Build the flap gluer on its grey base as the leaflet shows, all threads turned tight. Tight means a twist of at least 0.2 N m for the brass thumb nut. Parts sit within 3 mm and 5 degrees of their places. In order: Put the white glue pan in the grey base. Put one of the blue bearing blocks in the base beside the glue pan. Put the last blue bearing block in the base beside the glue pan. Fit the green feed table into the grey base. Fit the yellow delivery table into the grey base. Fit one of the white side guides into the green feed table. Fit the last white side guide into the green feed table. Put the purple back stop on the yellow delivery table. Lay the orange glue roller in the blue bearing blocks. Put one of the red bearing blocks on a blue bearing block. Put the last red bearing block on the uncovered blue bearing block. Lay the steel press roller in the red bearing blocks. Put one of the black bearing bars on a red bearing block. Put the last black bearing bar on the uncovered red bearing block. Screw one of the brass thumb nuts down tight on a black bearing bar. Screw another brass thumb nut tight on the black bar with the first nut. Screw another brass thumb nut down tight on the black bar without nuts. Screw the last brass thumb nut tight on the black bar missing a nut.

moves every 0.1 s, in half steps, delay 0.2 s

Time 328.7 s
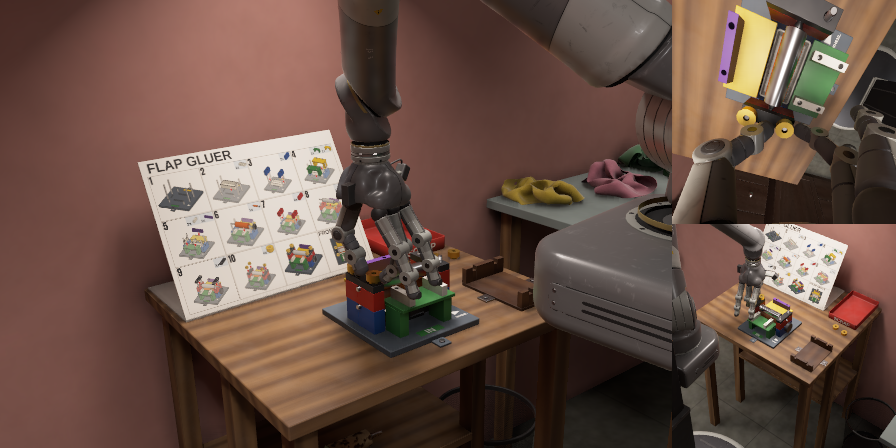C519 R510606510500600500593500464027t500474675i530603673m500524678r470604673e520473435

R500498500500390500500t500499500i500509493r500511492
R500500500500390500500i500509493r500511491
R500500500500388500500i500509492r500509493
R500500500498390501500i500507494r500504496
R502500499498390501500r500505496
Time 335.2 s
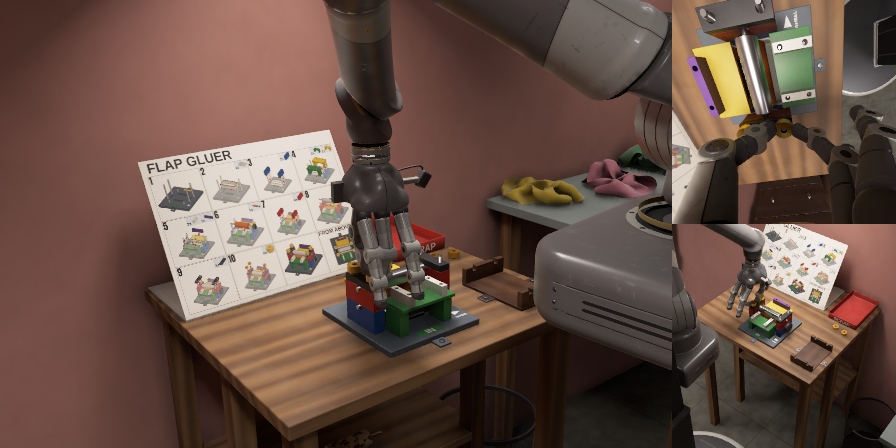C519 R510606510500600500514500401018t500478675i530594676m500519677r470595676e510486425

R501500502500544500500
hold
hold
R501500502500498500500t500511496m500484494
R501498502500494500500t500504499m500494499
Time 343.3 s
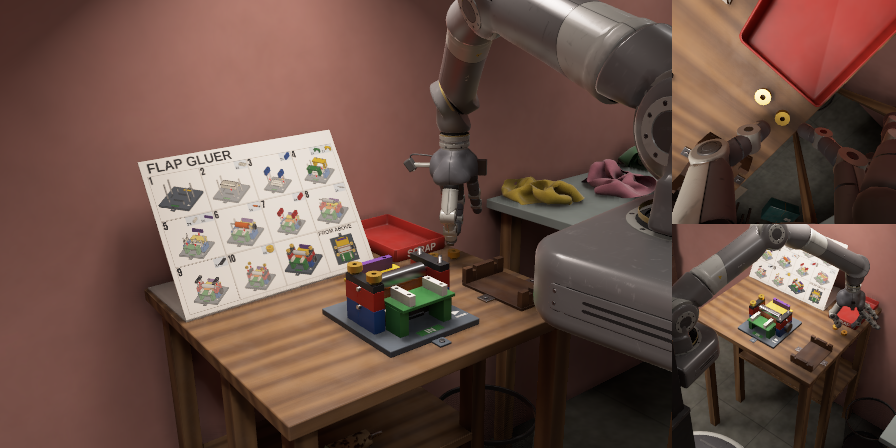C519 R556623595500600500533500594036t500469676i530624657m500529678r470622659e557505509

R500530500
R500522500
R500512500
R502504499
hold
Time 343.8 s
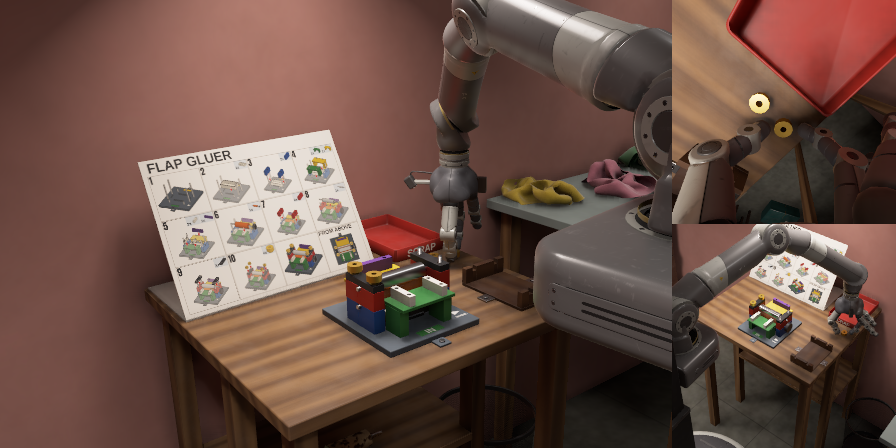C519 R556631595500600500533500594036t500469676i530624657m500529678r470622659e556510510

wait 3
Rt500504500m500495500r500502498
hold
Rt500504500m500495500
Rt500504500m500495500
Rt500504500m500495500
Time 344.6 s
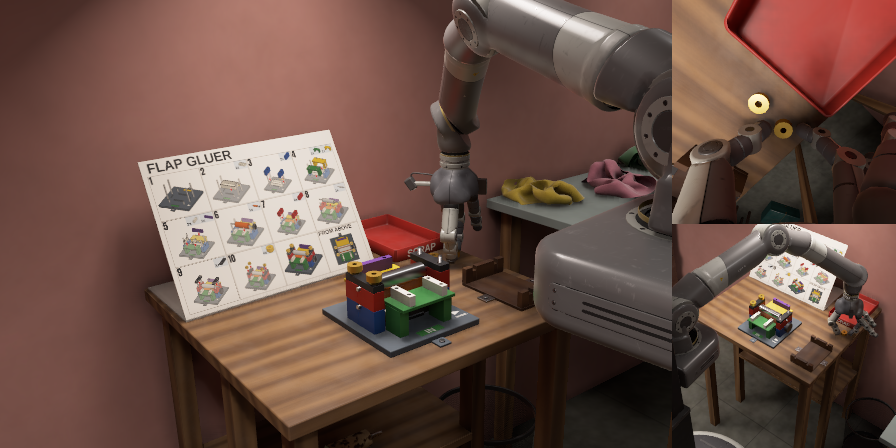C519 R557631595500600500533500594030t500472676i530624657m500525678r470622660e557510510

Rt500504500m500495500
Rt500504500m500495500
Rt500502499i500499501m500496498
Rt500506498i500494505m500489496r500499500
Rt500510496i500493506m500483493r500496504
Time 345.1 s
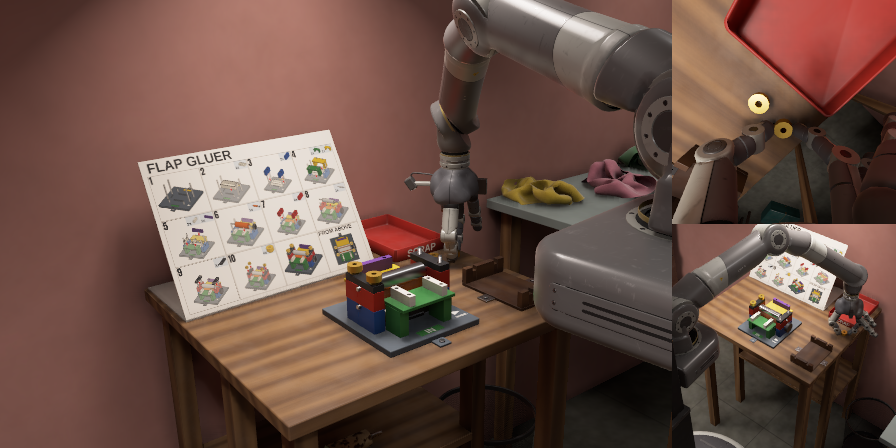C519 R557631595500600500533500594022t500475676i530624657m500520679r470621660e557510510

R499492498500498500500i500492506r500493505
R498478496500496500500t500511496i500492506m500483493r500493505
R496458489500482500500i500492506r500492506
R494438476500460500500i500492505r500492505
R492434464500436500500i500492505r500494504
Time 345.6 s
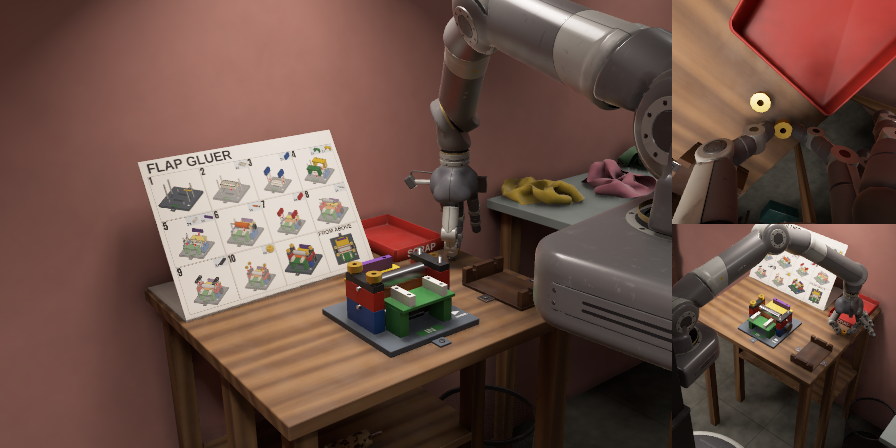C519 R556628594500600500530500595019t500476675i530614665m500519678r470612667e557505509

R489440456498414501500i500492505
R487450450497402499500i500492505r500496502
R487456450499400498500i500492504r500497502
R486460449500400500500
R486462446497400499500i500495502r500498501
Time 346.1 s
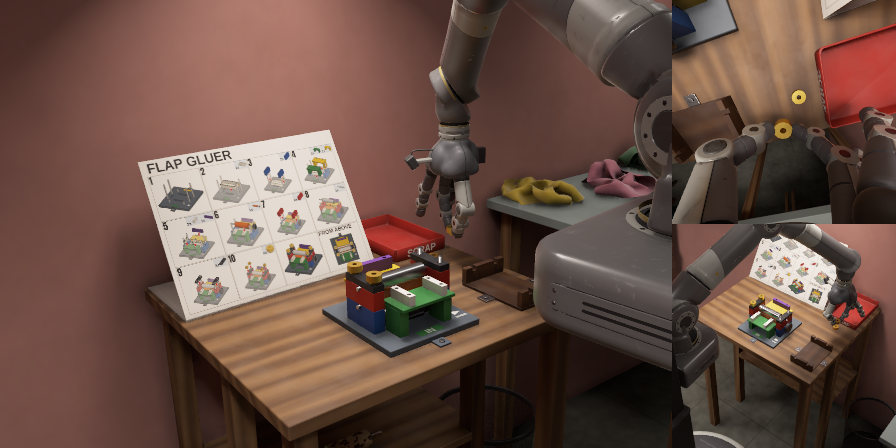C519 R553612583500600501457499590019t500476675i530602673m500519678r470604673e562485500

R488464445497400499500i500496502r500499500
R485468444497400499500
R485472442500400500500r500498501
R486474441500400500500
R485474440497400499500r500496502
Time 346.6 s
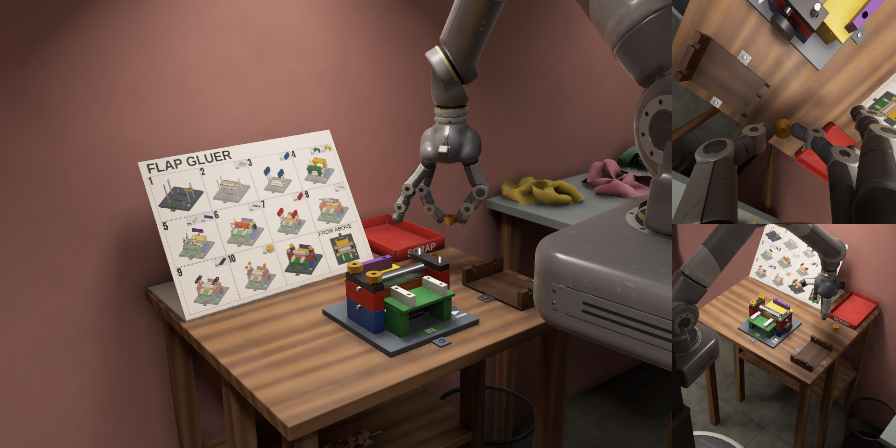C519 R549602567500600500401500515019t500476675i530595676m500519678r470602673e571470492

R485476440497400499500
R485480440499400498500
R484484438500400500500
R482488434498400501500r500498500
R482490434497400499500
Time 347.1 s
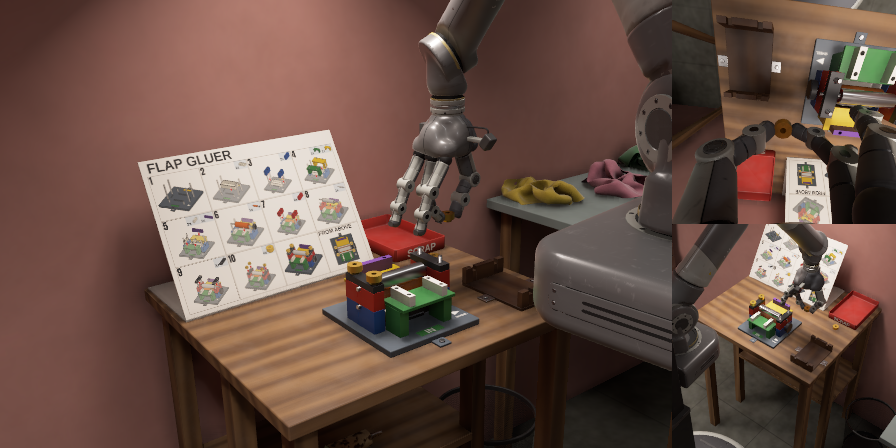C519 R545596550500600501433501426019t500476675i530594677m500519678r470598675e579460483

R482500430497410499500r500498501e509480475
R480518426498428501500
R484530441500452500500
R493534470500478500500
R498528492498494501500
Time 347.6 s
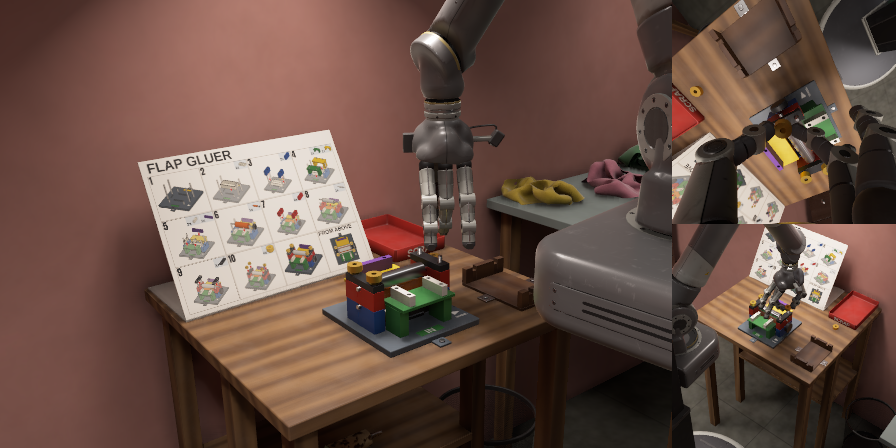C519 R540597531500600500509500400019t500476675i530594677m500519678r470596676e581456478

R502514499
R502502499
hold
hold
R498502501
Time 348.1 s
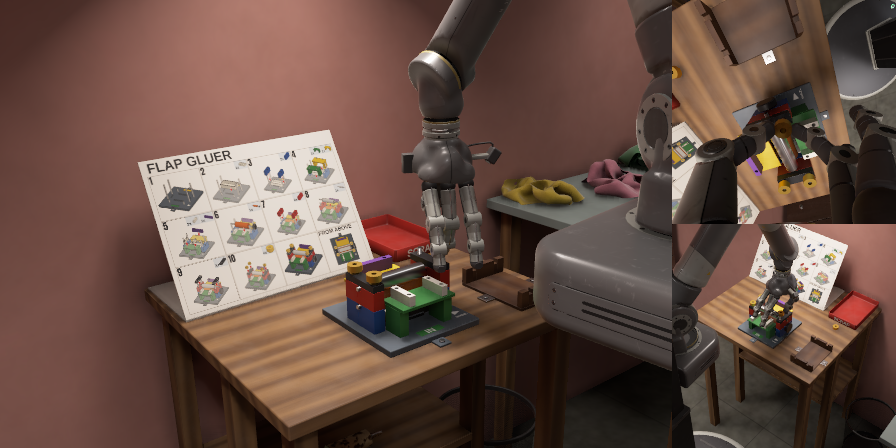C519 R540602529500600500515500401019t500476675i530594677m500519678r470595676e581457480

R499506498
R499512498
R499516498
R500510500
hold
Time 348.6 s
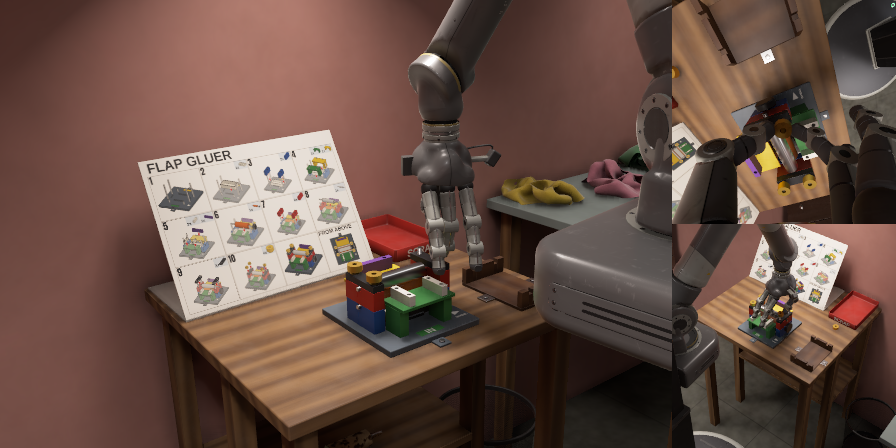C519 R540604529500600500515500401019t500476675i530594677m500519678r470595676e580458481

hold
R500502500500506500500
R500506500500516500500
R499506503500530500500
R499504503500548500500
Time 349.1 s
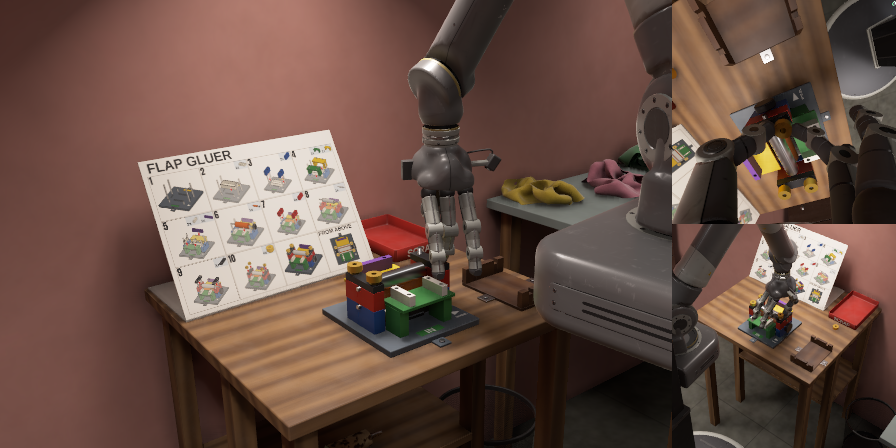C519 R540605529500600500511500401019t500476675i530594677m500519678r470595676e580459482

R500502500500576500500
R501500502502598499500
R501500502499608498500
R501502502500610500500
R501502502500610500500
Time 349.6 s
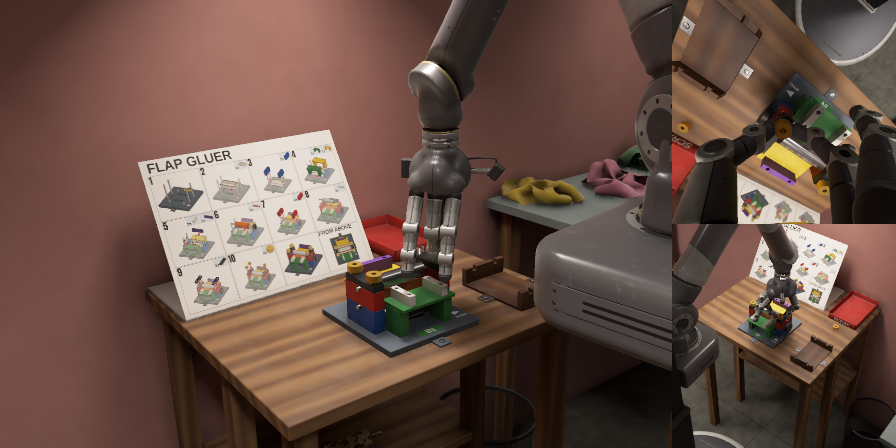C519 R539606529500600500446500416019t500477675i530594677m500519677r470595676e573458479

R503500501500610500500
R503500501500610500500
R502500499499610498500
R502500499499608498500e457504480
R502500499500610500500
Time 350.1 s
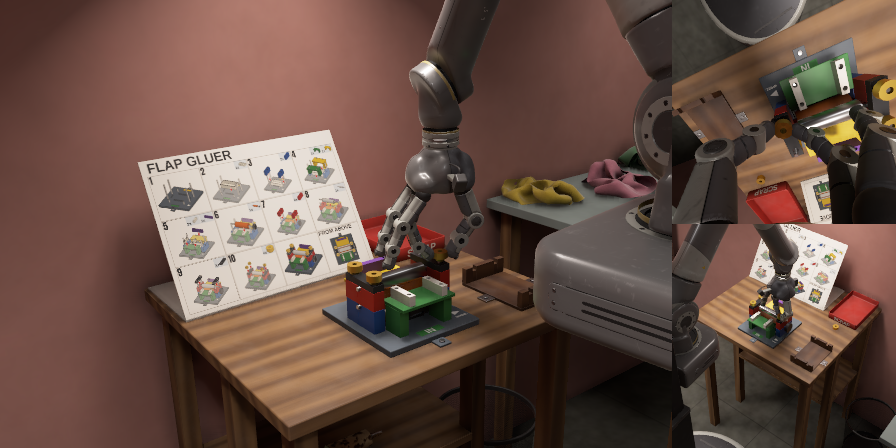C519 R540606529499600500400499507019t500477675i530594677m500519677r470595676e564458475

R502500499500610500500
R499500498499610498500
R499500498499608498500
R499500498502608499500
R499500498500610500500
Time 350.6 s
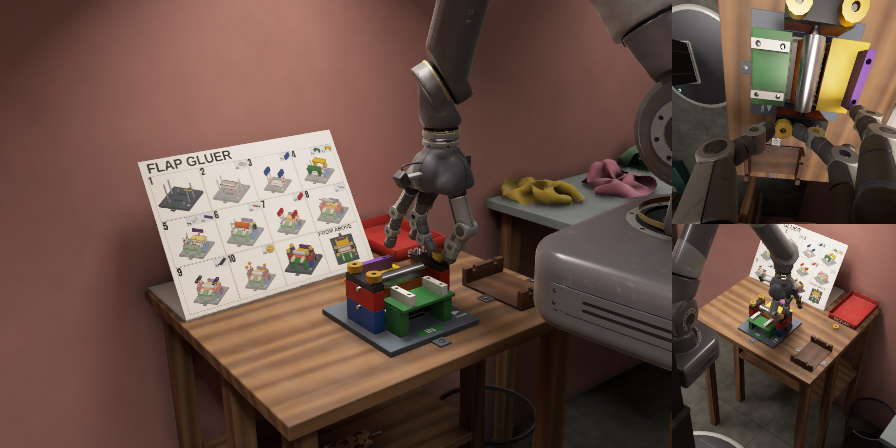C519 R540606529500600500458500591019t500477675i530594677m500519677r470595676e554459469

R499500498500610500500
R497500499500608500500
R497500499500610500500
R497500499500610500500e450522475
R497500499500608500500
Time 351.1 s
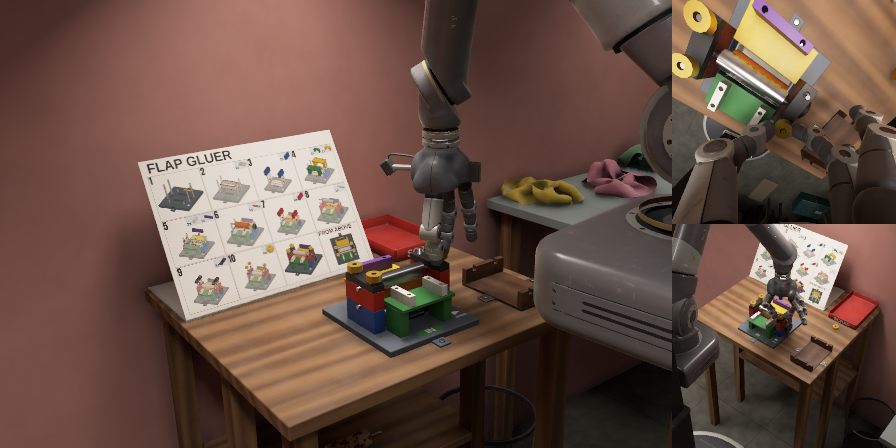C519 R540606529500600500559500580019t500477675i530594677m500519677r470595676e543463463

R497500499500608500500
R497500499500608500500
R496500502500610500500
R496500502500610500500
R498500501500610500500
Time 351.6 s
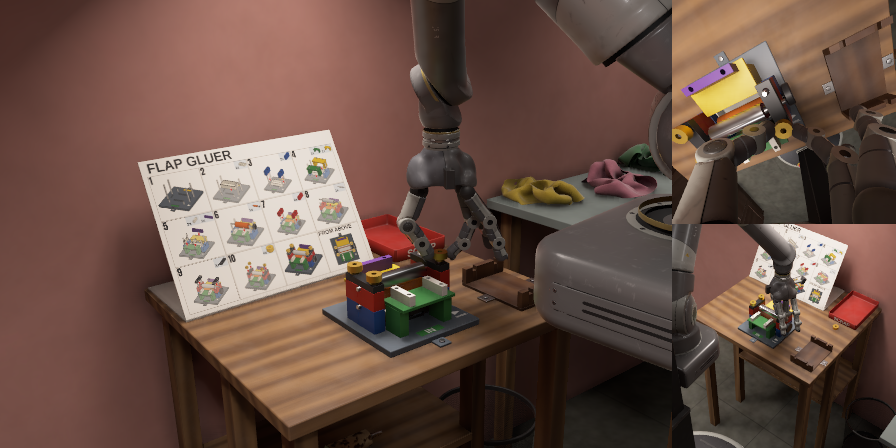C519 R540606529500600500599500487019t500477675i530594677m500519677r470595676e529470456

R498500501500610500500
R498500501500608500500
R499500503500610500500
R499500503500610500500
R501500502500606500500
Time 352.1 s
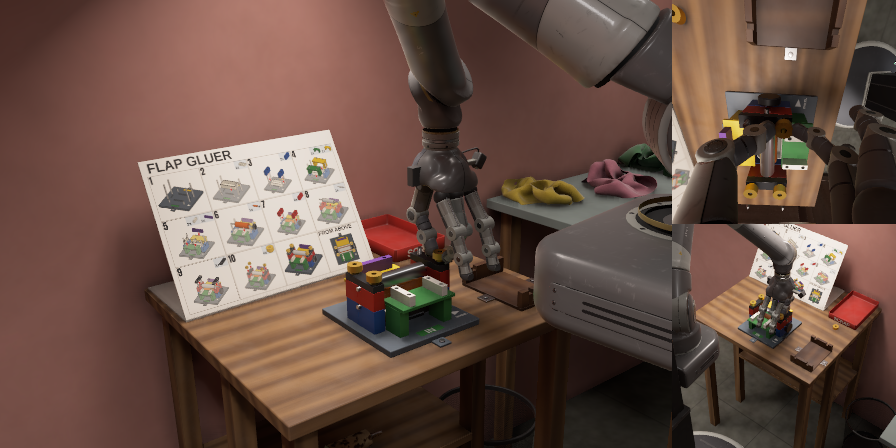C519 R540606529500600500536500407019t500477675i530594677m500519678r470595676e516483449

R501500502500594500500
R501500502500576500500
R501500502500544500500
hold
hold
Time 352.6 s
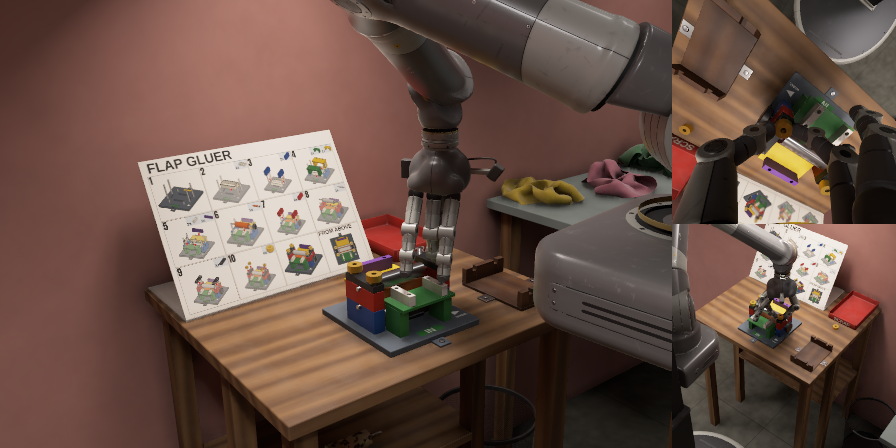C519 R539606529500600500451500413019t500477675i530594677m500519678r470595676e508495445

R501500502500496500500t500507498m500487496r500499500
R501500502500492500500t500502500m500495499r500499500
R501500502499476498500t500499500m500501500r500501500
R501500502499456498500t500498500m500502500r500501500
R500502500500426500500t500497499m500502499
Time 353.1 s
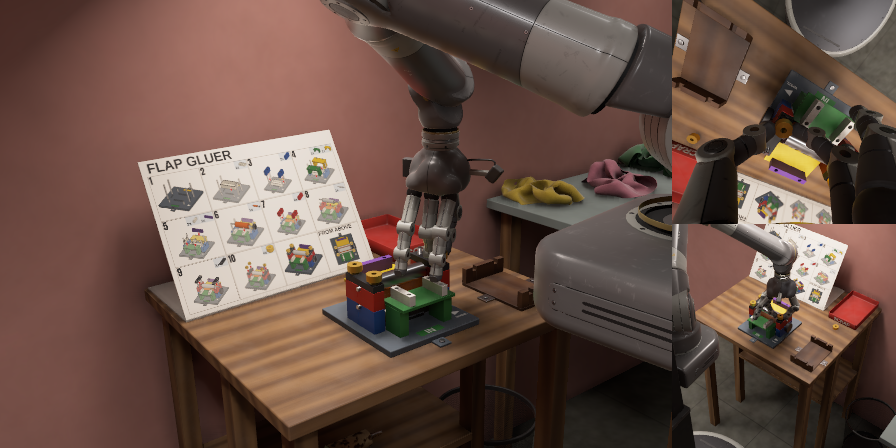C519 R540606529500600500454500411021t500476675i530594677m500520678r470594677e508494446

R502502499500400500500
R504500498500390500500t500499500
R502498499500390500500t500501500
R500500500500390500500
R500500500500388500500
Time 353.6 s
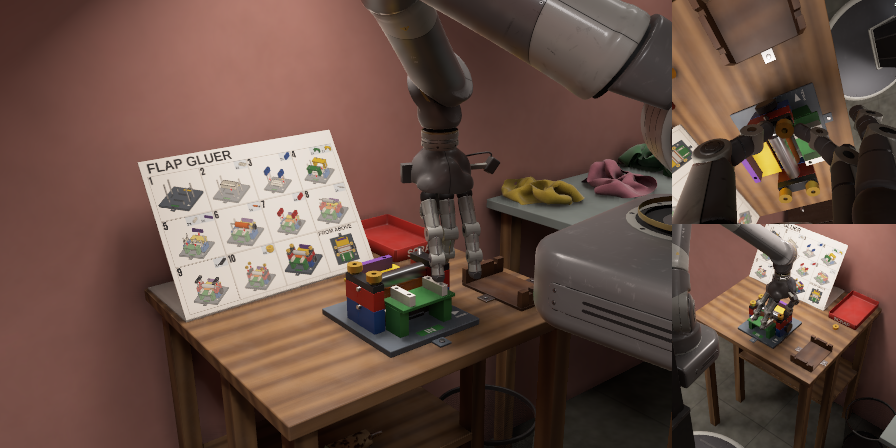C519 R540606529500600500535500406026t500474675i530594677m500523677r470596676e518480451

R500498500500388500500
R500498500500390500500
R500500500500390500500
R500500500500390500500
R500500500500390500500
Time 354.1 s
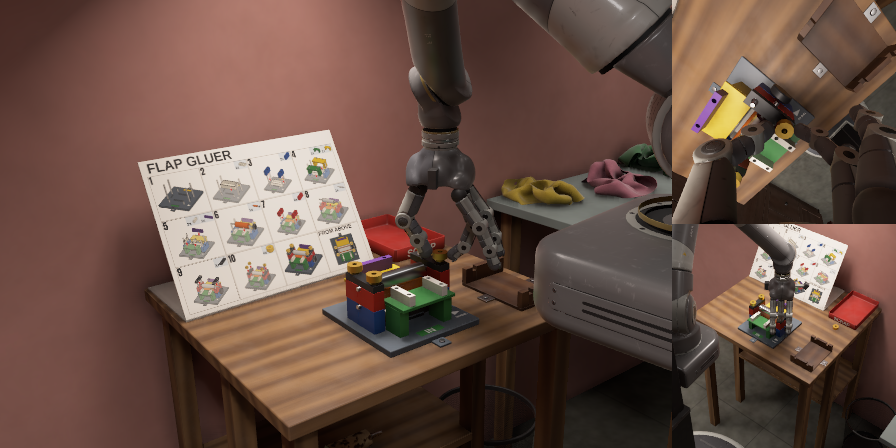C519 R540606529500600500599500487025t500475675i530594677m500523677r470596676e532468458

R500498500500390500500t500499500i500511494m500501500r500511494
R500498500500390500500i500513494r500512493
R500500500500390500500
R502500499500390500500t500499501i500511493r500511493
R502500499500390500500t500499501i500511492m500501501r500513491
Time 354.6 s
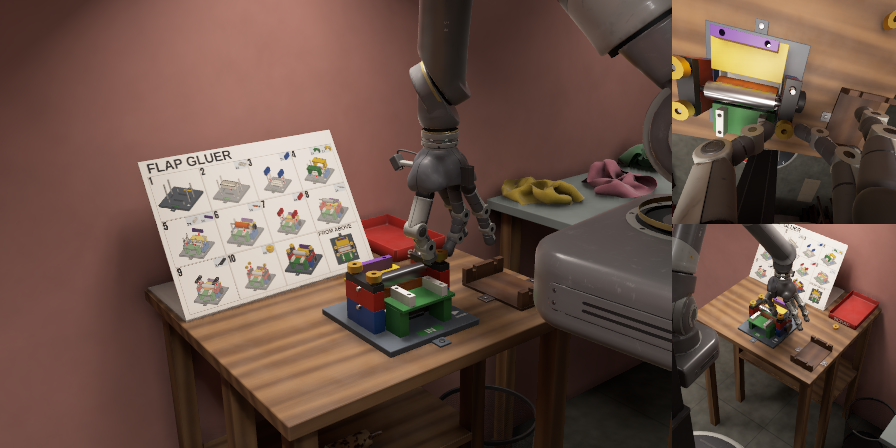C519 R539606529500600500558500581026t500474675i530605671m500524678r470605671e545462464

R500500500499390498500t500499501i500511491r500513491
R500500500497390499500i500511492r500510492
R500500500498390501500i500508494
R500498500500390500500i500505496r500502498e534494516
R502498499500390500500r500505496
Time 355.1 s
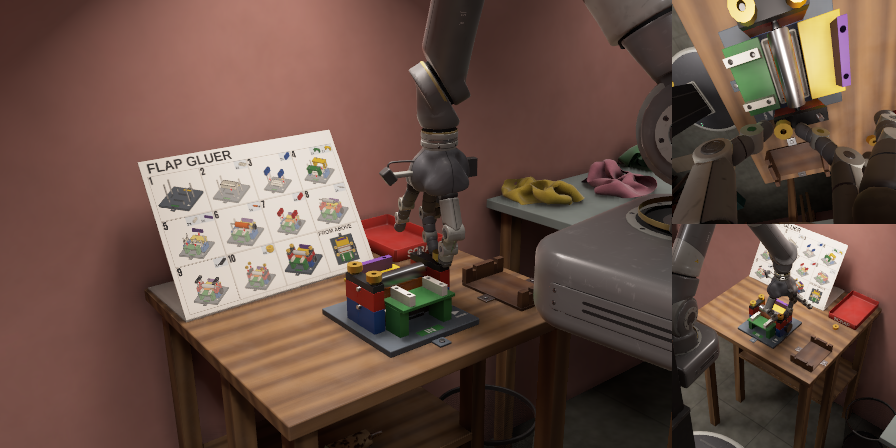C519 R539606529500600500456500590029t500473676i530621660m500525678r470622660e556459471

R499500498500390500500i500501499
R500502500500390500500r500503497
R501500502498390501500
R500500500498390501500
R500500500500390500500e528500514
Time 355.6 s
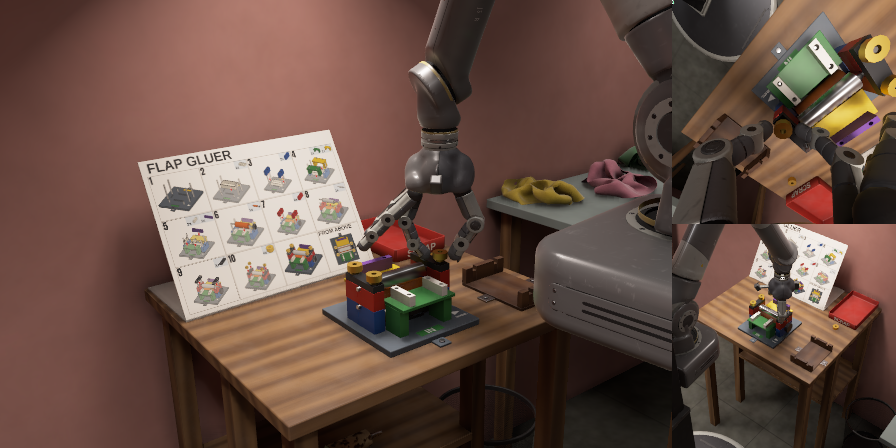C519 R539606529500600500400500503029t500473676i530624657m500525678r470625657e566458475

R500500500500390500500
R500500500500390500500
R503500501500390500500
R502500499500392500500
R499500498500406500500
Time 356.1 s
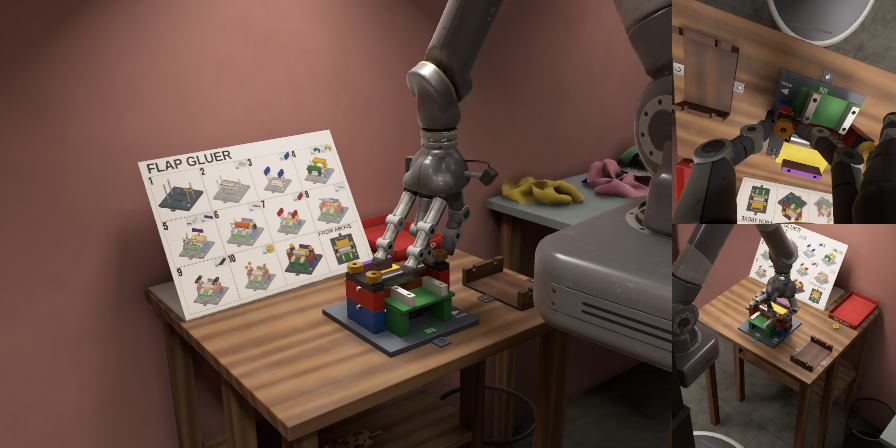C519 R540606529500600500450500413029t500473676i530624657m500525678r470625657e575458480

R500500500500426500500
R500500500500458500500
hold
R498500501500500500500
hold
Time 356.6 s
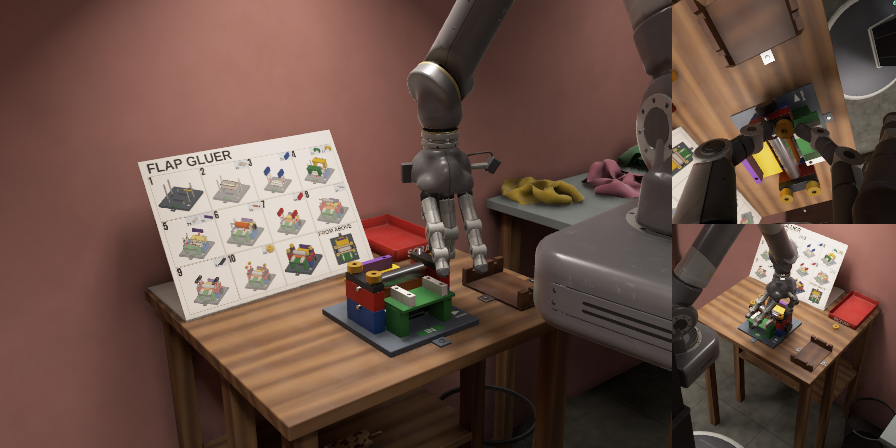C519 R540606529500600500515500401029t500473676i530624657m500525678r470625657e580459483

Rt500504500m500495500
R502500499500506500500t500505500m500494500
R502500499500512500500t500505500m500494500
R500500500500520500500t500505500m500499499
R500500500500532500500t500503499m500494498
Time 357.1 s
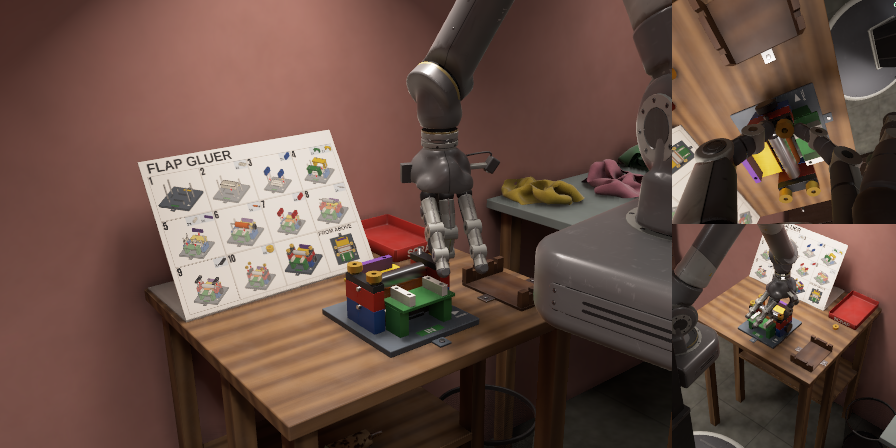C519 R540606529500600500512500401022t500476676i530624657m500522679r470625657e580459482

R500500500500550500500t500508497i500495504m500485494r500494505
R500500500500570500500t500513495i500493506m500476491r500493506e474496487
R500500500500592500500t500515494i500493506m500475490r500492506
R500498500500606500500i500492506r500492506
R500498500500612500500i500492506r500492506
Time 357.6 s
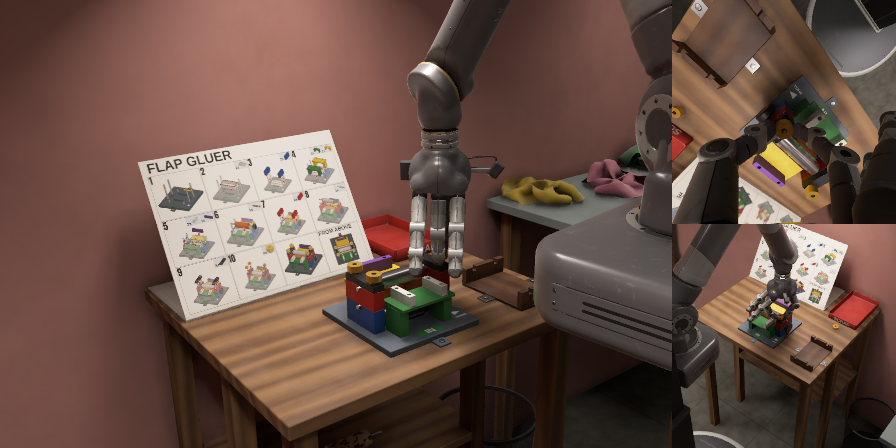C519 R540606529500600500464500407019t500478676i530620661m500520678r470619661e574459480

R500500500500614500500i500492506r500492505
R500498500500614500500i500492505r500492505
R500498500500614500500i500492505r500492505
R500500500500614500500i500493504r500492505
R499498498500612500500i500493504r500492505e456502478
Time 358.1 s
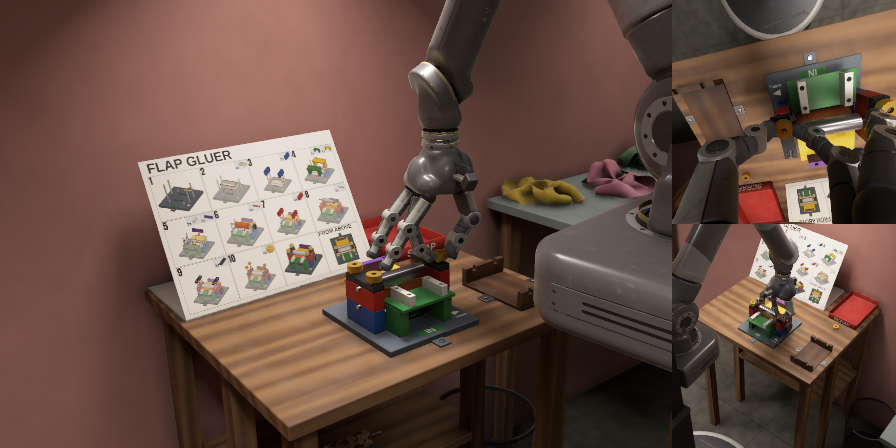C519 R540606529500600500401500490018t500478676i530607670m500519678r470607670e566458475

R499498498500612500500r500493504
R499500498499614498500
R500498500499614498500t500515494i500497501r500498501
R497498499500612500500
R497500499502614499500
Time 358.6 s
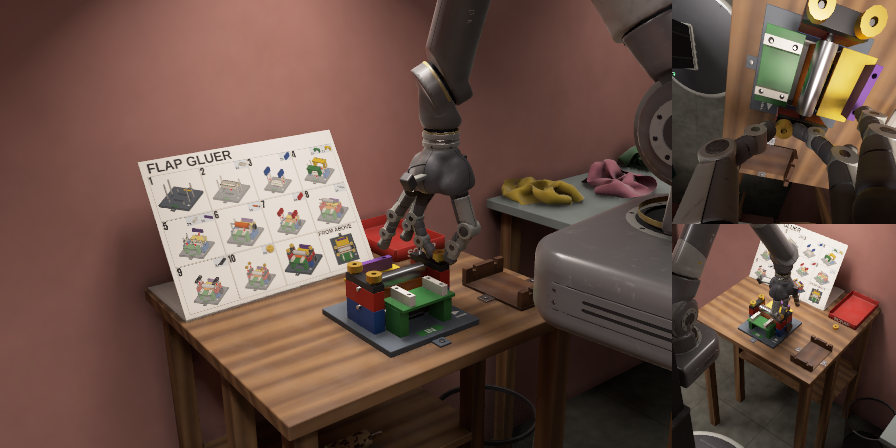C519 R540606529500600499446500584018t500478676i530600675m500519678r470597676e554459470

R500500500500614500500i500497501r500499500
R497498499500612500500
R497498499500612500500
R498500501500614500500r500498500
R498500501500614500500
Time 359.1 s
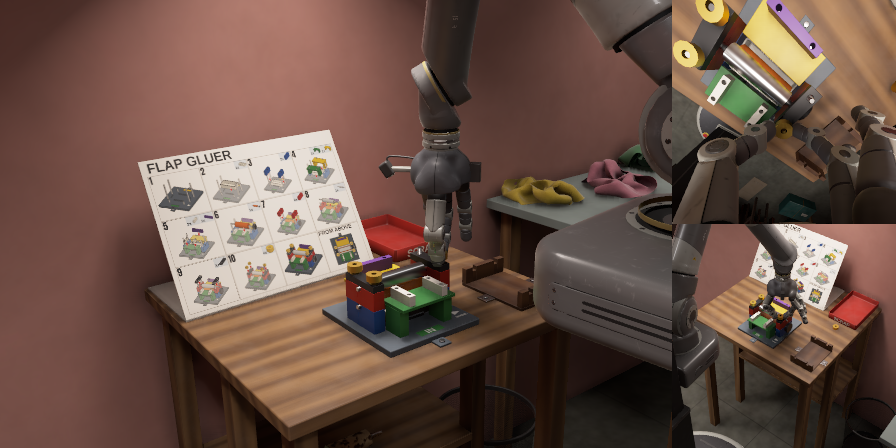C519 R540606529500600500551500586018t500478676i530595676m500519678r470596676e543462464

R498498501500614500500
R498498501500614500500e445532471
R498500501500614500500
R498500501500612500500
R498498501500612500500
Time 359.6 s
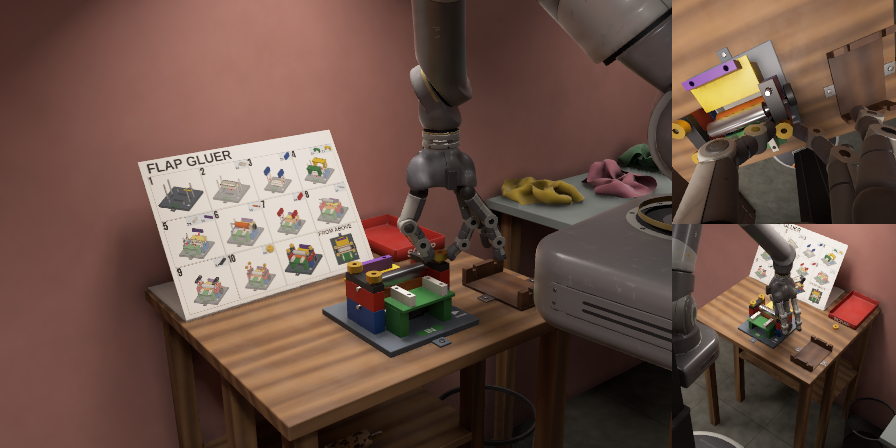C519 R540606529500600500600500493018t500478676i530595676m500520678r470594676e529470457

R498498501500614500500
R500500500500614500500
R500500500500614500500
R500500500500614500500
R500500500500610500500
